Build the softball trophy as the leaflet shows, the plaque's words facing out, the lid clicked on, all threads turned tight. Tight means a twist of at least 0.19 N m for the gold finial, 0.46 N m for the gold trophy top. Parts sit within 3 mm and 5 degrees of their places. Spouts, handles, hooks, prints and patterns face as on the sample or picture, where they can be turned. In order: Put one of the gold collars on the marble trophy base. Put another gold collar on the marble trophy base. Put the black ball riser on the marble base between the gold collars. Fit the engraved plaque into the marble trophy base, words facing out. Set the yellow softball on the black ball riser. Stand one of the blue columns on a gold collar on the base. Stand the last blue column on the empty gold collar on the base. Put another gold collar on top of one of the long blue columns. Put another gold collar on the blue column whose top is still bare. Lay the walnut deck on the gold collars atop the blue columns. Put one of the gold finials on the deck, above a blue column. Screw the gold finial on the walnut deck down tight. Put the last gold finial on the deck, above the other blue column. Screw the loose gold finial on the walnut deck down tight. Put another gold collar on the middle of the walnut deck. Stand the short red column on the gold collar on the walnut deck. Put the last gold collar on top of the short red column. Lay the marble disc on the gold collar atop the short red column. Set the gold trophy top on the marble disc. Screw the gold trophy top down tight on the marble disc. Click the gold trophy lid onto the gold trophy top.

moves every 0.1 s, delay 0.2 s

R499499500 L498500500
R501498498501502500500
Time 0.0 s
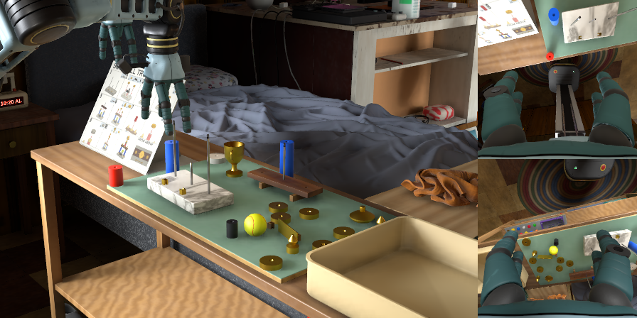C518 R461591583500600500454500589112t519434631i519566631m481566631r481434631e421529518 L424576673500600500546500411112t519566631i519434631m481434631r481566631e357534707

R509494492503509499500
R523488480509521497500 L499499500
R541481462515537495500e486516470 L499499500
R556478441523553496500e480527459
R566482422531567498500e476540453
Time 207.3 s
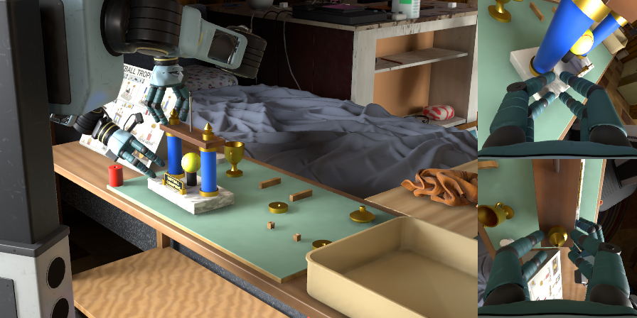C518 R454615677503600498419501441037t519473631i519527631m481525631r481474631e499564618 L444646669580549465492451413005t519511631i519490631m481489631r481511631e339583658

R506500492501470502500m500501500
R503500496500451501500m500501500e507490498
R501500498500438500500e504489501
R500500499500433500500
R500500499500431500500
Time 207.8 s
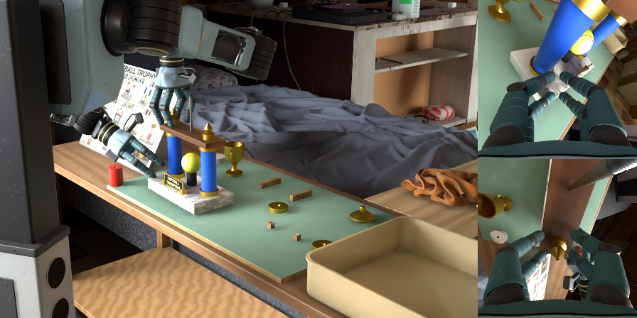C518 R457615674500600500441500419037t519473631i519527631m481526631r481474631e504564614 L444646669580549465492451413005t519511631i519490631m481489631r481511631e339583658

R500499500500430500500 Lm500480504
R500500500500429500500
R500500500500440500500
R500500500500460500500
hold
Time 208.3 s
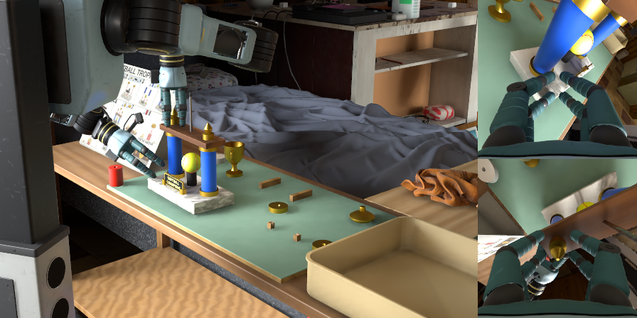C518 R457615674500600500527500404037t519473631i519527631m481527631r481474631e505561614 L444646669580549465492451413005t519511631i519490631m481489631r481511631e340583658

hold
hold
hold
hold
Rt500505500i500494500m500495500r500505500
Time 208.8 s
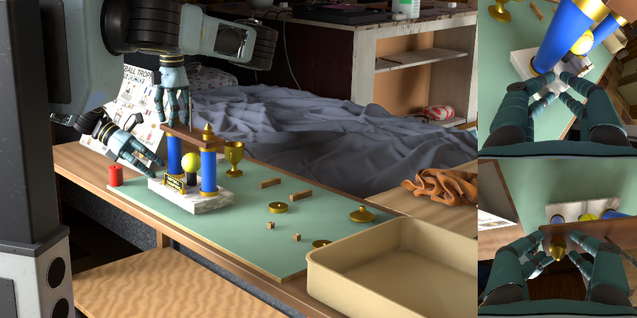C518 R457615674500600500551500414037t519473631i519527631m481527631r481474631e505560614 L444646669580549465492451413005t519511631i519490631m481489631r481511631e340583658

hold
Rt500505500i500494500r500505500
Rt500505500i500494500m500495500r500505500
Rt500505500i500494500m500495500r500505500
Rt500505500i500494500r500505500
Rt500505500i500494500m500495500r500505500
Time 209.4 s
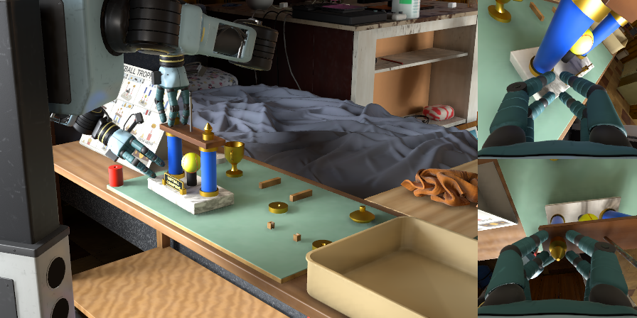C518 R457615674500600500551500414023t519480631i519519631m481521631r481480631e505560614 L444646669580549465492451413005t519511631i519490631m481489631r481511631e340583658

Rt500505500i500494500m500495500r500505500
Rt500505500i500494500r500505500
Rt500505500i500494500m500495500r500505500
Rt500505500i500494500m500495500r500505500
Rt500505500i500494499r500505500
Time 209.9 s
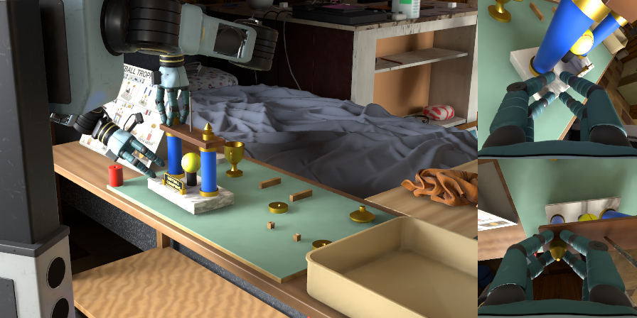C518 R457615674500600500550500414007t519488631i519511632m481514631r481487631e505560614 L444646669580549465492451413005t519511631i519490631m481489631r481511631e340583658

Rt500506500i500495499m500495500r500505500
Rm500495500r500505500
R500500499500511500500t500501499m500495500r500505500
R500500499500532500500t500507496i500489495m500491496r500509496
R500500499500552500500t500519489i500471482m500474483r500526483
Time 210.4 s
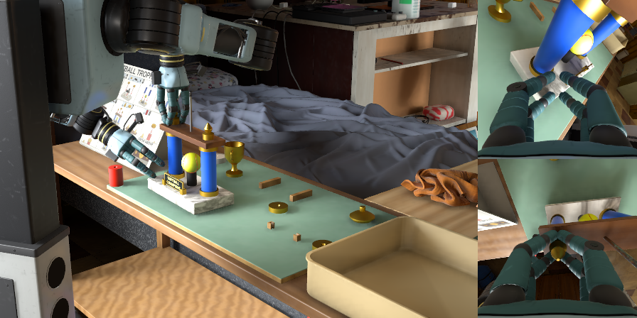C518 R457615674500600500550500414000t519494632i519508632m481509631r481492631e505560614 L444646669580549465492451413005t519511631i519490631m481489631r481511631e340583658

R500500499500566500500t500529480i500459466m500461468r500538468
R500499500500571500500t500531477i500458460m500459463r500539463e498505500 Lm500479503
R500499500500573500500m500460464
R500499500500574500500r500538465
R500499499500574500500i500459461
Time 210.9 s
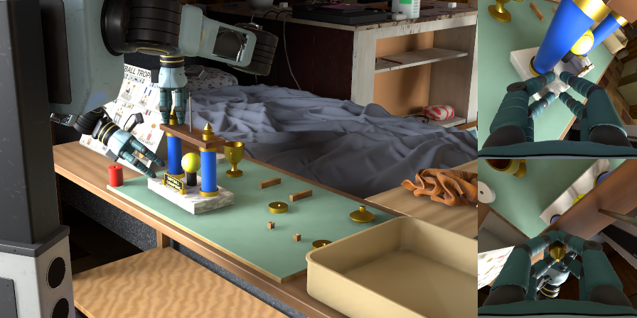C518 R457615674500600500483500401000t519496630i519505631m481506630r481497629e505562614 L444646669580549465492451413005t519511631i519490631m481489631r481511631e340583658

R500499499500575500500
R500499500500575500500 Lm500480505
R500499500500575500500
R500499500500574500500
R499499500500574500500e496508499
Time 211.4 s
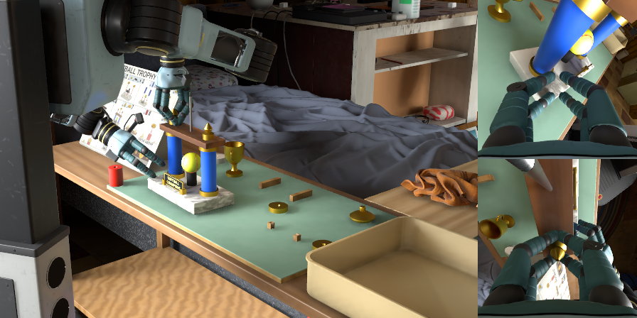C518 R457615674500600500409500458000t519496630i519505631m481506630r481497629e504565613 L444646669580549465492451413005t519511631i519490631m481489630r481511631e340583658

R499499500500574500500 Lm500480505
R500499500500575500500
R500499500500575500500
R500499500500575500500 Lm500480505
R500499500500574500500
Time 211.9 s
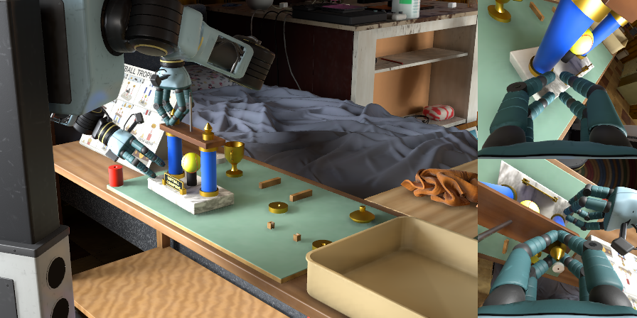C518 R457615673500600500414500551000t519496630i519505631m481506630r481497629e502569613 L444646669580549465492451413005t519511631i519490631m481489631r481511631e340583658

R499499500500574500500
R499499500500574500500
R499499500500574500500e497504500
R500499499500575500500 Lm500480505
R500498500500575499500e501498501
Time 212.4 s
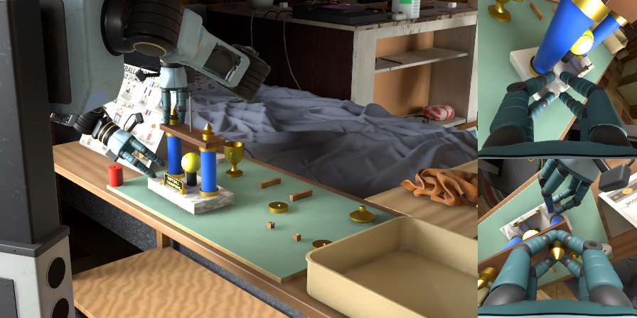C518 R457615674500600500494500600000t519496630i519505631m481505630r481498629e500574612 L444646669580549465492451413005t519511631i519490631m481489631r481511631e340583658

R500498500500575499500e501497501
R500498500500574499500
R500498500500574500500e500498501
R500499500500574500500e499500501
R500499500500575500500
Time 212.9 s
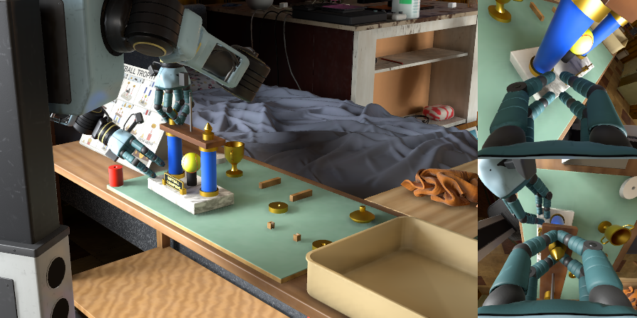C518 R457615673500600500579500562000t519496630i519505631m481505630r481498628e499574612 L444645669580549465492451413005t519511631i519490631m481489631r481511631e340583658

R500498500500575500500r500535467
R500498500500575500500
R500498500500563500500r500534469e492509500
R500498500500542499500
Rm500460463 Lm500480504
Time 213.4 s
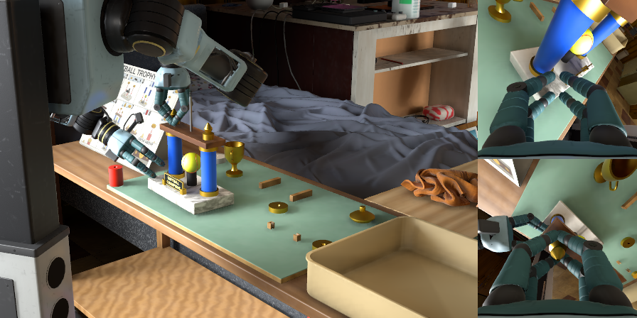C518 R457615674500600500595500470000t519496630i519505631m481506631r481500627e498577611 L444645669580549465492451413005t519511631i519490631m481489631r481511631e340583658

hold
R501499499500503500500t499528480i500460465m500461466r500532472
Rt499523486i500466474m500467475r500525481
Rt499523485i500466473
Rt500526482i500462468m500463469r500528476
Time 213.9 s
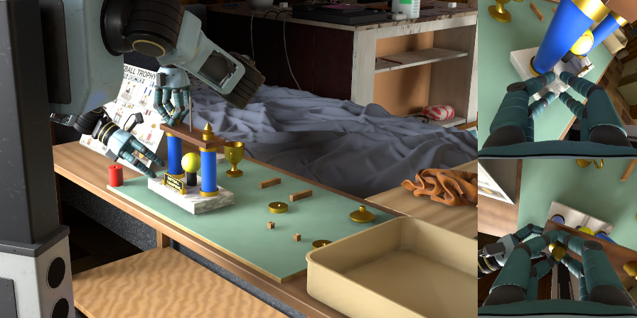C518 R457615674500600500584500445000t519496630i519505631m481507631r481501627e497578611 L444645669580549465492451413005t519511631i519490631m481489631r481511631e340583658

Rt500523485i500466473m500466473r500525480
Rt500510493i500482487m500480487r500510493
R501499499t499493499i500504498m500501497r500489502
Rt499487501i500513500m500509499r500482504
Rm500512501r500482504
Ri500512502m500510502r500484504
Ri500505501r500493502
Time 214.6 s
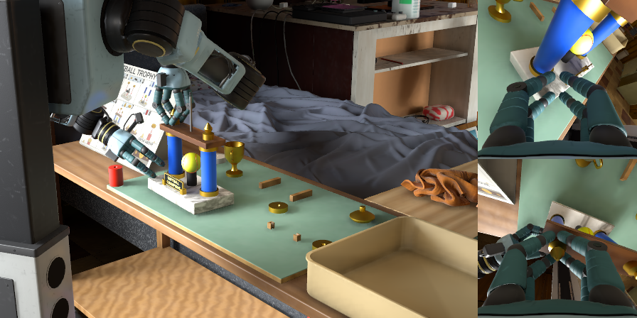C518 R457615673500600500583500445008t518487630i519511630m481511630r481491629e497578611 L444645669580549465492451413005t519511631i519490631m481489631r481511631e340583658

Rr500498500
R500500500500488500500r500501500
R500500500500466500500
R500500500500445500500r500501500
R500500500500431500500
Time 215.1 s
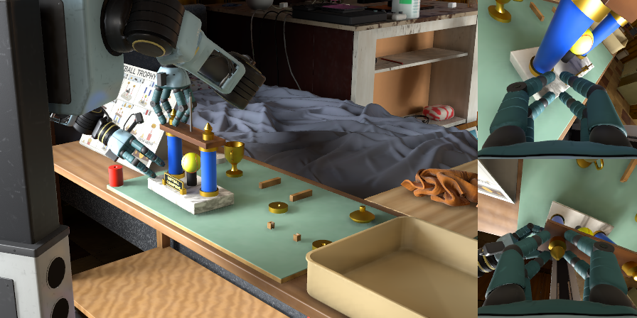C518 R457615674500600500586500449020t518482631i519518631m481518631r481481631e497578611 L444645669580549465492451413005t519511631i519490631m481489631r481511631e340583658

R500500499500425500500
R501499499500423500500e510484503 Lm500480503
R500500499500422501500
R501499500500421500500
R500500500500421500500 Lm500481504
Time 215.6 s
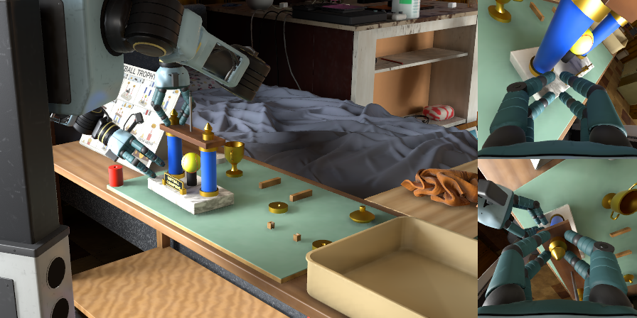C518 R457615674501600500594499535020t518482631i519518631m481518631r481482631e499574612 L444646669580549465492451413005t519511631i519490631m481489631r481511631e340583658

R500500500500421500500
R500500500500422500500
R500500499499422500500
R500499500499422500500e505486503 Lm500481505
R500500500499422500500
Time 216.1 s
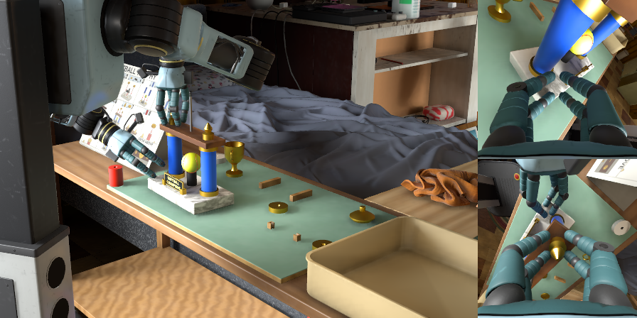C518 R457615674500600501519499598020t518482631i519518631m481518631r481482631e502569612 L444646669580549465492451413005t519511631i519490631m481489630r481511631e340583658

R500499500500422500500
R500500500500422500500
R500500499500421500500
R500500500500421500500
R500499500500421500500
